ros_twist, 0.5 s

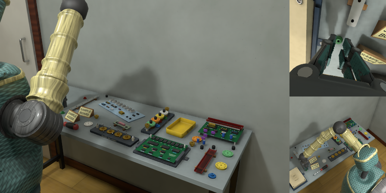R 607 219 57, 0 1 -100, -11 -99 -1, 19. Base. Camera -483 -908 715, 82 43 -38, 46 -89 0

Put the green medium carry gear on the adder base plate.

twist: {linear: {x: 0.002, y: -0.002, z: -0.060}, angular: {x: 0.00, y: 0.00, z: 0.00}}
gripper: {position: 0.019}
cmd_vel: {linear: {x: 0.000, y: 0.000}, angular: {z: 0.000}}
